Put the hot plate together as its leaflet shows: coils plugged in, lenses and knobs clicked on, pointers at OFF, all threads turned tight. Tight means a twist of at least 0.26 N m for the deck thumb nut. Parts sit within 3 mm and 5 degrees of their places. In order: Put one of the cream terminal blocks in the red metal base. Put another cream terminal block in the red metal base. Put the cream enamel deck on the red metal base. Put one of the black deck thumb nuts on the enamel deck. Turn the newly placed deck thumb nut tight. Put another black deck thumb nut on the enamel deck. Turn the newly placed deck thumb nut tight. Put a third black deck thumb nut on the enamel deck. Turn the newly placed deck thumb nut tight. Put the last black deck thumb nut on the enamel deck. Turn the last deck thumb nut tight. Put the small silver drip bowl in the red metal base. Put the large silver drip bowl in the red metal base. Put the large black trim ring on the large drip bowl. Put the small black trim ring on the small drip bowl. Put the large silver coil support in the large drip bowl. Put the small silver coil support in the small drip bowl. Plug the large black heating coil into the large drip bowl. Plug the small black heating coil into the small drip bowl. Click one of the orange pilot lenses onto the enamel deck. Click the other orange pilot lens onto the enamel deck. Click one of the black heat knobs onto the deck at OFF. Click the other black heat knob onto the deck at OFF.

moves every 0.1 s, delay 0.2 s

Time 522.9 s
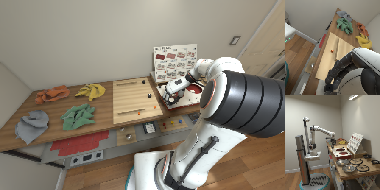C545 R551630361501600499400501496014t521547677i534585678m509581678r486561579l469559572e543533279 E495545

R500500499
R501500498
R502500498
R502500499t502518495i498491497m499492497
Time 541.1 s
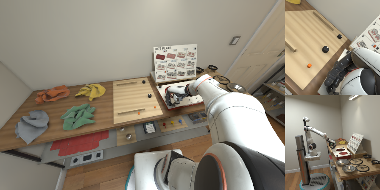C545 R551633361499600499467501595009t508551674i534575676m509588677r486561580l469559572e527534243 E495545

hold
Rt530536484m498476489
Rt518528490i497493496m498481492
Rt508510498i499498499m500493498
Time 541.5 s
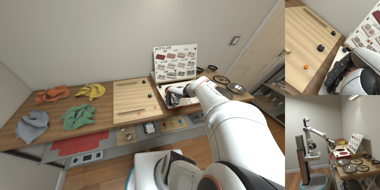C545 R550633361499600500472500596009t507551674i534575675m508588678r486561580l469559572e526534242 E495545

R505498503t500499500i500501500m501500500
Rt501498500i500502500m501501500
Rt502498500i500502500m500502500
Rt502498500i500503500m500502500
Rt504494501i501510501m500506500r500499502l500499502
Rt509490502i501517502m500509500r500500505l500500504
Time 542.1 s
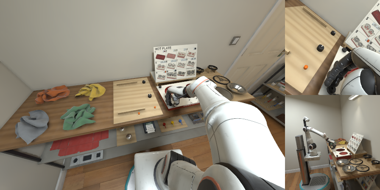C545 R550633361499600500473500596014t507548674i535576675m509590677r486561580l469559572e526534241 E495545

Rt510492502i500517501r500498505l501497507
Rt508496501i498510501m499501500r500495506l502496506
Rt504499501i498502501m499496501r500497506l501498506
Rt502500501i499498501r500498505l501499504
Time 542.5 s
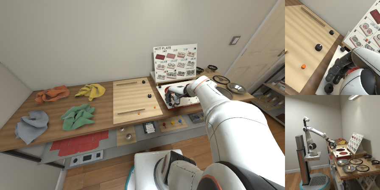C545 R551632361500600500473500596035t516540676i535593677m509599677r486560584l469558577e526534241 E495545

Rm500497500
Rt501500500r500500503l500500502
Rt501500500
Rr500501502
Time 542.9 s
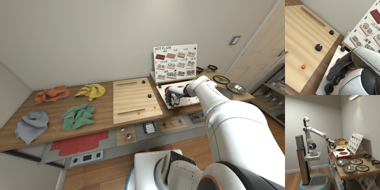C545 R551632361500600500473500596034t520539677i534594678m509594678r486556592l470555584e526534241 E495545

hold
R500501500
hold
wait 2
R500500500500490500500t501503500i500499500m500499500
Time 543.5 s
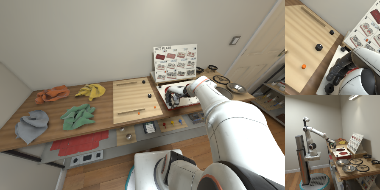C545 R551632361500600500473500596034t521539677i534594678m509594678r486557594l469556584e526534241 E495545

R500500500500480499500t501506499i500497499m500497499r500501498l501500498
R501500501500473499500t500501500i500499500m500499500r500500501l501500500
R501500500499469500500t500498500r500500501
R502500501499468501500l500500501
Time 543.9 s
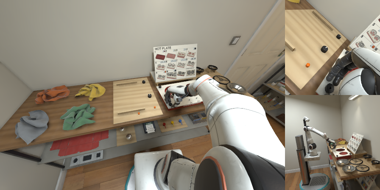C545 R551632361501600500449500586028t522543676i534592678m509592677r486557593l470556584e528533249 E495545

R501500501499468501500
R501500500499468501500
R501500500499467501500
R501501500499468500500
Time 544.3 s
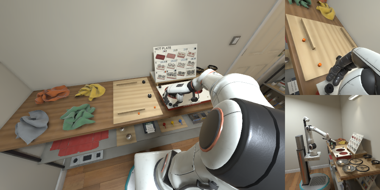C545 R551632361501600501414501551032t521540676i534593678m509593678r486557594l470555585e536531263 E495545

R501501500498469500500
R501500500498472500500
R501501501498478500500t500502500i500497500m500498500
R500500500498487500500t500505500i500495500m500495500
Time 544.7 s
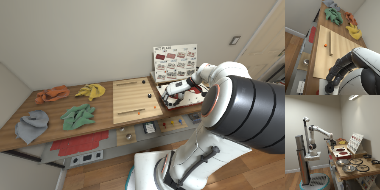C545 R552633361501600501400501507032t521540676i534593678m509593678r486557594l470555585e542532276 E495545

Ri500499500
Rt500504500m500495500
Rt500504500m500495500
Rt500504500m500495500
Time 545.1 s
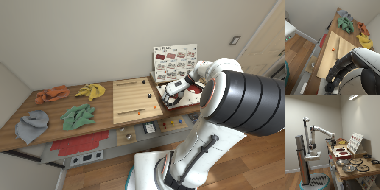C545 R552633361502600499400502495024t521544676i534592679m509587678r486557594l470555585e543533280 E495545

Rt500504500m501500500
Rt500501500i500498500m500499500
Rt501514496i499491498m500492497r500500498l500500498
Rt503528489i498485495m499485493r500500496l501500496
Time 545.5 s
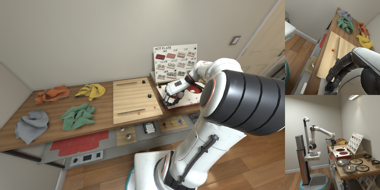C545 R552633361501600499400501495021t522547677i534591678m509586678r486557594l470555585e543533280 E495545

Rt504538483i497482493m499480490r500500496l501501496
Rt504537484i497485494r500500496l501501496
R499500499500502500500i497484495m498480491r500500496l501501496
R499500499500511500500t505536485r500501496
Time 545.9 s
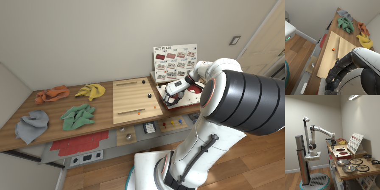C545 R552633361501600499400501495014t521550676i533586677m510584677r486557589l470556580e543533280 E495545

R499500499501520500500r500501496l500501497
R499500500501524500500r500501496l500501497
R500500500501526500500
R500500500501526500500t510537484r499501497l500501497
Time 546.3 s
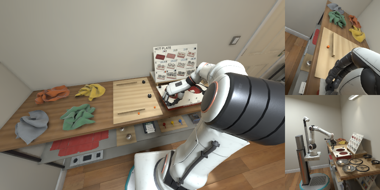C545 R551633361501600499402501520013t517550676i533585677m507584678r486558584l470558576e541532274 E495545

R499499500501526500500
R499499501501525500500t513536485i497487495r499502498
R499499501501526500500
R500499502501526499500t516537484r500502499l500501499
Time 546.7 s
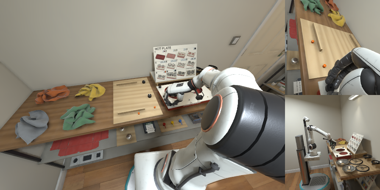C545 R551633361500600498417501555011t514550675i534583677m507583677r486559581l469559573e536531264 E495545

R500500502501526499500
R501500502501526499500t520537484i497490496m500480490r500502499
R502499502501526499500
R502500503501527499500t524537485m500478490
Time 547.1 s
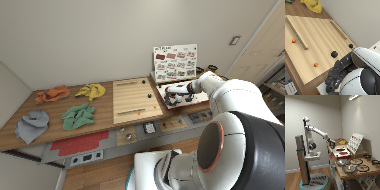C545 R551633361499600499443501582009t509552674i534580676m508585678r486561580l469560572e530532253 E495545

R502499503501526499500t526536484m499477489
R502499502501516499500
Rt524536484i497486494m499485492
Rt524536484i496484494m500488494
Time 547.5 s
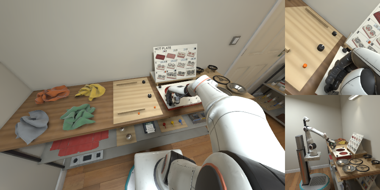C545 R552633362500600500472500596007t512553674i534584677m508577675r486561579l469560572e526534243 E495545

R498499501
Rt517527490i497488495m499491495
Rt507510498i499496499m500497499
Rt500499500i501500500m500501500
Ri500502500
R498499500500501500500t502499500i500502500m500502500
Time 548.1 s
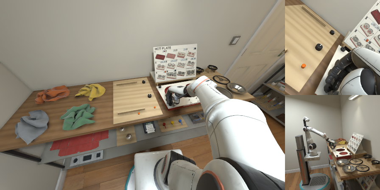C545 R552633362500600500472500596008t511551675i534584677m508578676r486561579l469560572e526534242 E495545

Rt502499500i500503500m500502500
Rt504494500i500506500m500508500r500499502l500499502
Rt508489501i500509501m501514501r500500505
Rt511488502m501514502r500499506l501497507
